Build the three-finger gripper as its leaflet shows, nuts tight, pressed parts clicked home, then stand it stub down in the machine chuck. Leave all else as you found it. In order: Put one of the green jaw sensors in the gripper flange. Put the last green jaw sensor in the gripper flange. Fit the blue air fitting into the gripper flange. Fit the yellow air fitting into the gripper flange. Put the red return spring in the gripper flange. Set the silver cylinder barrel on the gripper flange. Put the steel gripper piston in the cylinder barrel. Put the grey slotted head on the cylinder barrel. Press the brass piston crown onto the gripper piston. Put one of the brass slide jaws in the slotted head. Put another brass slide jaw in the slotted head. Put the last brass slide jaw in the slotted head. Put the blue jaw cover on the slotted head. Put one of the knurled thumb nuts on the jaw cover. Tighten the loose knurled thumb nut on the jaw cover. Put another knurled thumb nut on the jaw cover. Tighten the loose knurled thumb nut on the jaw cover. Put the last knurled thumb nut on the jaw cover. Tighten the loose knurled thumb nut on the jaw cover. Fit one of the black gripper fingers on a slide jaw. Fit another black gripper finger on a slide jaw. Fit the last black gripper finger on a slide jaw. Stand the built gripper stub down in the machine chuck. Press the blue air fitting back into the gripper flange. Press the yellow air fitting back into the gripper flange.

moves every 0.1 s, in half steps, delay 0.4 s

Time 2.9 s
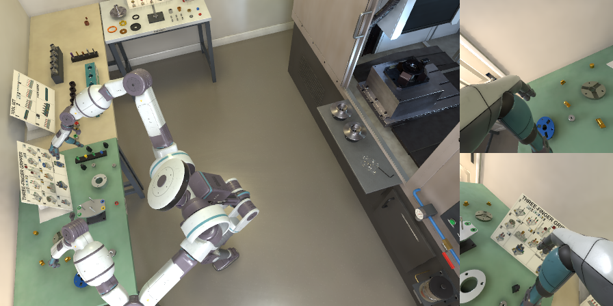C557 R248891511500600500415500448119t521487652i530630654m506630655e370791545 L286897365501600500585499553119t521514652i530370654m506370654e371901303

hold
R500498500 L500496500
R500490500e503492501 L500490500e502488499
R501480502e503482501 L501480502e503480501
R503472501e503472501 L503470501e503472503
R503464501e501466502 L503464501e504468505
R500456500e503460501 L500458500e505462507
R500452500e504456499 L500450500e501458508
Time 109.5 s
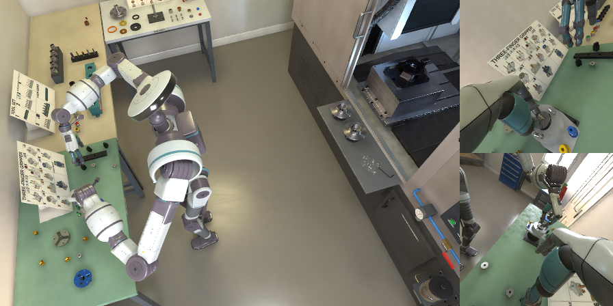C557 R261902512500600501522501402106t521493654i530617657m506622655e317838626 L279915439501600500597499476000t521457653i524430655m509445579e379886349

Ri500505498 L500508500
Ri500505498 L500506500
Ri500505498
Ri500506498 L500500500
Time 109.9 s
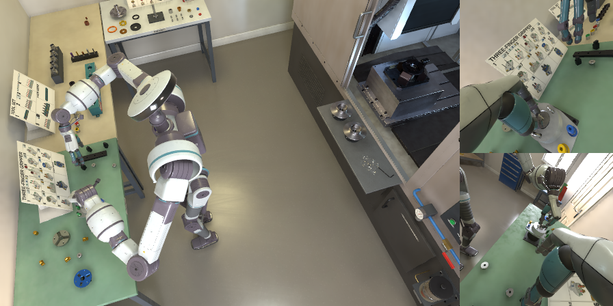C557 R261902512500600501522501402106t521493654i530617657m506622655e317838626 L279917439501600500597499476000t521457653i524430655m509445579e380886350

Ri500506498
Ri500506498
Ri500505498 L500500500
Ri501505498 Lm500499499
Ri501505498 Lt500496499i500504499
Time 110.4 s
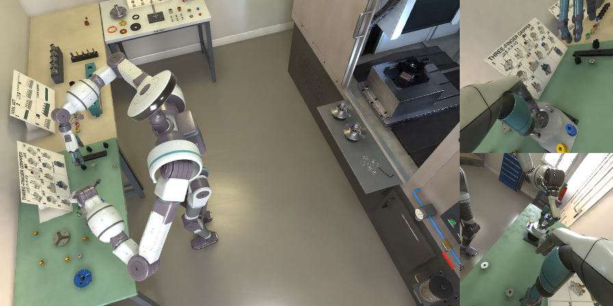C557 R261902512500600501522501402106t521493654i529617657m506622655e317838626 L279918439501600500597499476000t521457653i524430655m509445579e381887350

Ri500505498 Lt500501500i500499500m500501500
Ri500505498 Lm500501501
Ri500506498 Lt500501500i500499500
Ri500506498 Li500499500
Ri500506498 Lt501501500i500498500
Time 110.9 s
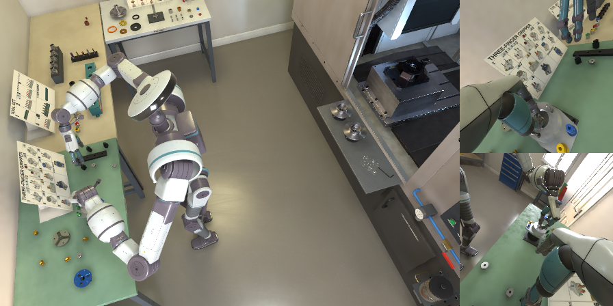C557 R261902512500600501522501402106t521493654i530617657m506622655e317838626 L279919439501600500597499476000t521457653i524430655m509444579e381887350

Ri500505498 Lt500505500i499494500m500500501
Ri500505498 Lt501506500i499494500m500502504
Ri501505498 Lt500504500m500501508
Ri501505498 Lt500501500m500500506
Ri500506498 L500492500m500500504
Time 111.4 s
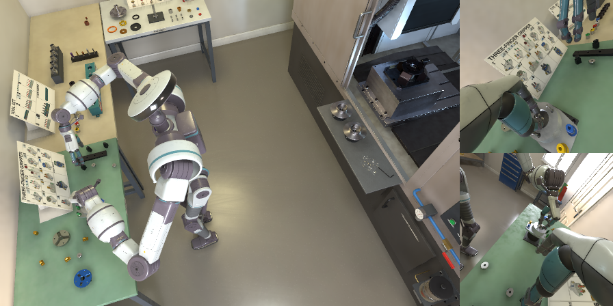C557 R261902512500600501522501402106t521493654i529617657m506622655e317838626 L279919439501600500597499476003t521460653i524427655m509445580e381887350

Ri500506498 L500478500m500500503
Ri500506498 L500458500t500499500
Ri500505498 L500444500t500498500m500500503
Ri500505498 L503446501m500500503
